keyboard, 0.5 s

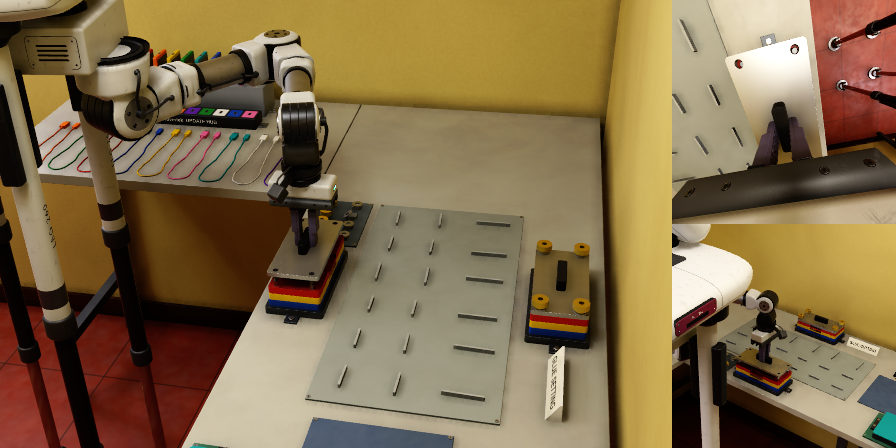R -85 835 1363, 0 100 -1, -97 0 23, 16. Base. Camera 929, -2 51 86, 100 4 0

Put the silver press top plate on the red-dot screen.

> f5 x16
